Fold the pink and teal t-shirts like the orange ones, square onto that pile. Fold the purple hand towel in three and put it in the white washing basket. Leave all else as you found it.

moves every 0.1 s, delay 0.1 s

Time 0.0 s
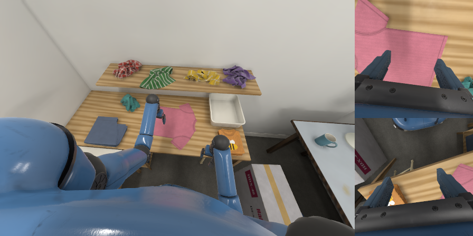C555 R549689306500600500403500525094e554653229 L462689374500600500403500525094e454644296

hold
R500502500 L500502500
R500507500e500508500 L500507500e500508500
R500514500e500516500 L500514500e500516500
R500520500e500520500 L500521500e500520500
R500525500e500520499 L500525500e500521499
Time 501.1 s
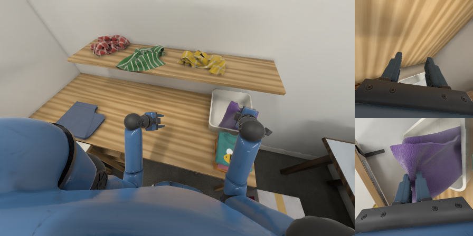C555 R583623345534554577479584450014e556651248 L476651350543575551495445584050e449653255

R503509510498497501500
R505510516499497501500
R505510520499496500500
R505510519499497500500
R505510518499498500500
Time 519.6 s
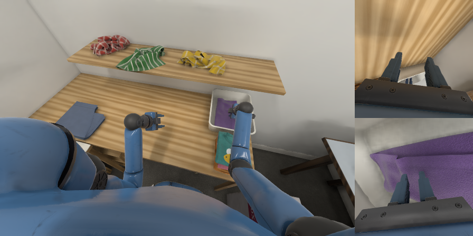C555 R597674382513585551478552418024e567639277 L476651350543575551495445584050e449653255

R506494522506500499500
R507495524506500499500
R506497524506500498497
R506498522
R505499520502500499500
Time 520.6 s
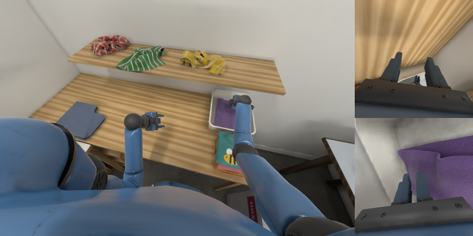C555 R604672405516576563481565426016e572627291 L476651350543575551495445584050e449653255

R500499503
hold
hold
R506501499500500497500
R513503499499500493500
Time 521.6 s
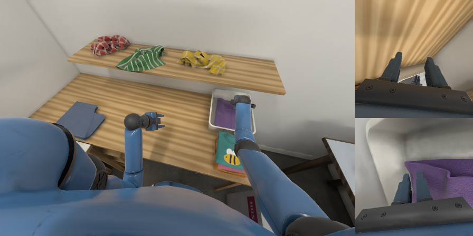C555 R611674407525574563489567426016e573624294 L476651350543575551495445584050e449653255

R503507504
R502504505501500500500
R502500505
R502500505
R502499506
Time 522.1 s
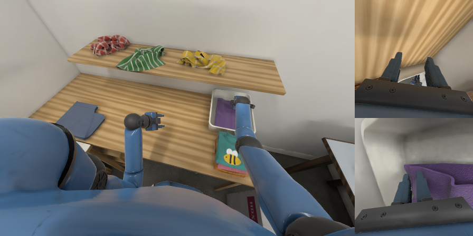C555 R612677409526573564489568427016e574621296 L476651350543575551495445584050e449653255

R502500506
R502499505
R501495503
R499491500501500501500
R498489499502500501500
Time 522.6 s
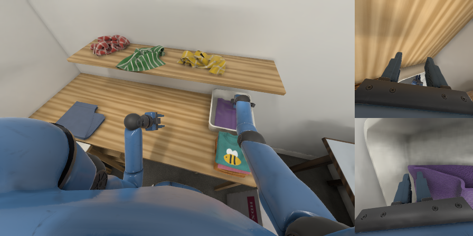C555 R613675412526572564489568427016e575617299 L476651350543575551495445584050e449653255

R498490499
hold
R499498500
hold
hold
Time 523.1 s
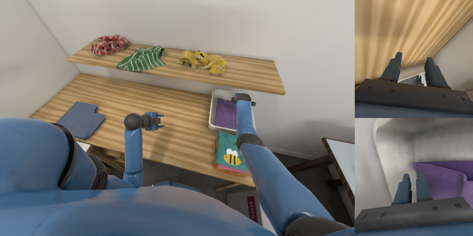C555 R613672412525572565489569428016e575619298 L476651350543575551495445584050e449653255

R492496489502499502504
R484492478503499504509
R482490472503500504500
R482487473503500504515
R483487474502500505500
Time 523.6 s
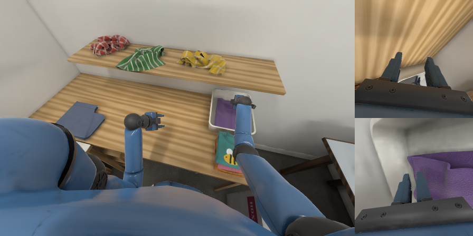C555 R607669404522570568486571431016e571630288 L476651350543575551495445584050e449653255

R484485474502500504510
R485482474503500502500
R486479474504500501507
R486475474504500500500
R487473474504500499507
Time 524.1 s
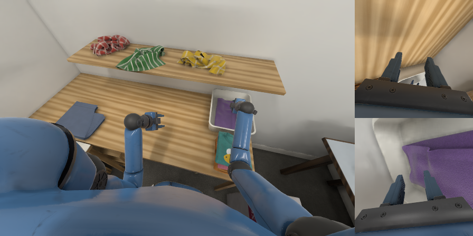C555 R599660390518568571482574435044e566641273 L476651350543575551495445584050e449653255

R487473474504500499500
R488473474503500499506
R488475475503500499500
R488478475502500499507
R488479475502500499500
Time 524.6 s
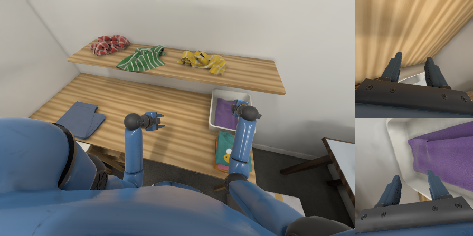C555 R592646375520562576484578440057e562647263 L476651350543575551495445584050e449653255

R487479476502500500507
R487480477502500500500
R488479477502500499506 L500500500500500500513
R488479478
R486479479500499500507 L500500500500500500527
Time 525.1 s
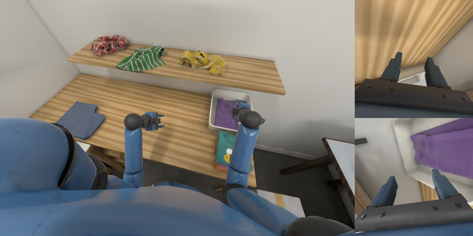C555 R585634362521559578485581443077e559649255 L476651350543575551495445584050e449653255

R486479480
R486479481500500500507 L500500500500500500517
R485478482
R486479484
R491488490
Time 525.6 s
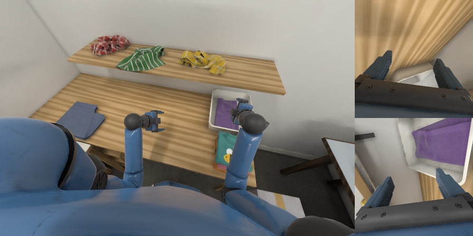C555 R576621350520559579485581443091e557649255 L476651350543575551495445584089e449653255

hold
R500500500
L500499500
hold
R500495500e500496499 L499495500e500495500
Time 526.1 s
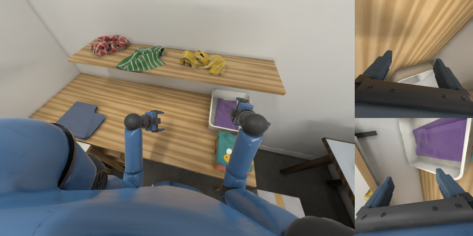C555 R575619348520559578485581443091e557649255 L476651350543575551495446584089e449653255

R500488500e500488499 L500488500e500488499
R500480500e500481500 L500480500e500481500
R500475499e500478503 L500475499e500479502
R500474499e501478505 L500474499e500479503
R500477500e500479503 L500477500e500480502
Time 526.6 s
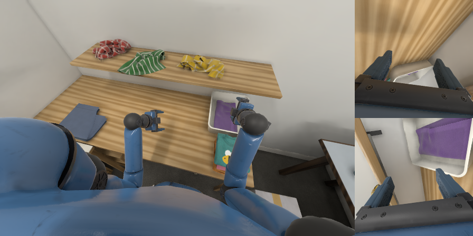C555 R575618348520559578485581443091e557649256 L476650350543575551495445584089e449653255

R500479500e500480500 L500479500e500480500
R500481500e500480499 L500480500e500480499
R500484500e499481495 L500484500e500480497
R500491500e499487493 L500492500e500485495
hold
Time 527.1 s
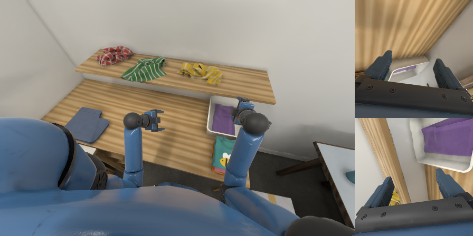C555 R575618348520559578485581443091e557649256 L476650350543575551495445584089e449653255

hold
hold
hold
hold
B498502500
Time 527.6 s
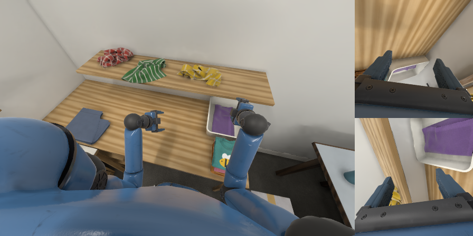C555 R575619348520559578485581443091e557649255 L476652350543575551495446584089e449653254

B493507500
B487514500
B481521500
B476527500
B472531500
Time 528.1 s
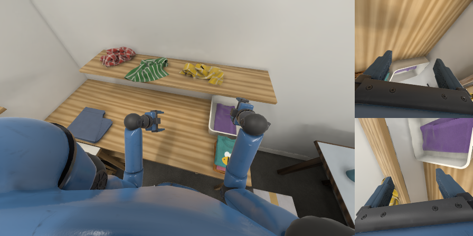C555 R574620348520559578485581443091e554649254 L476652350542575551495446584089e446653253

B469534500
B468535500
B468535500
B468535500
B470533500
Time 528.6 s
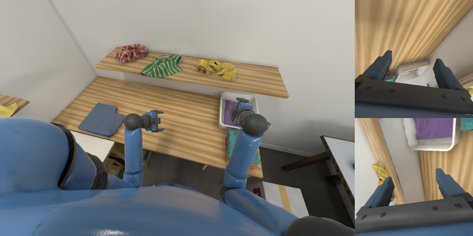C555 R575619348520559578485581443091e557649256 L476651350543575551495445584089e449653255

B473529500
B478525500
B482520500
B488513500
B494506500
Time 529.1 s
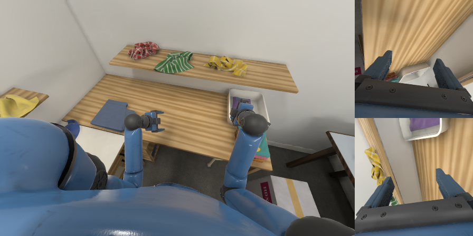C555 R575619349520558579485581443091e558649256 L477651351543574551495445584089e450653255

R503501501500500501500
hold
hold
hold
R498499499
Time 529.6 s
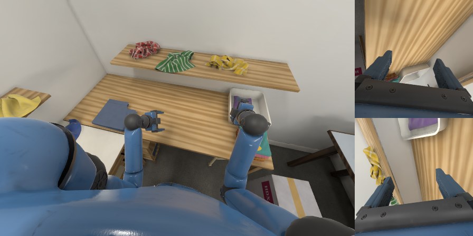C555 R575620348520559578485581443091e556649255 L476651350542575551495446584089e448653254

hold
hold
hold
hold
hold
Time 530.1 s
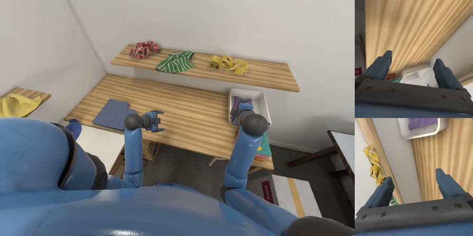C555 R575619348520559579485581443091e557649255 L476651350543575551495445584089e449653255

hold
hold
hold
hold
hold
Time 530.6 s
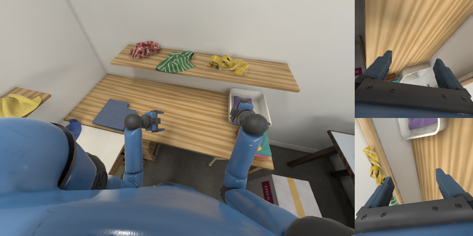C555 R575619348520559579485581443091e557649255 L476651350543575551495445584089e449653255

hold
hold
hold
hold
hold
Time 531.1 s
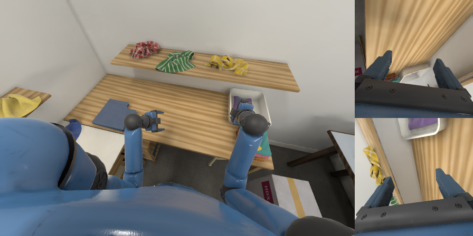C555 R575619348520559579485581443091e557649255 L476651350543575551495445584089e449653255

done
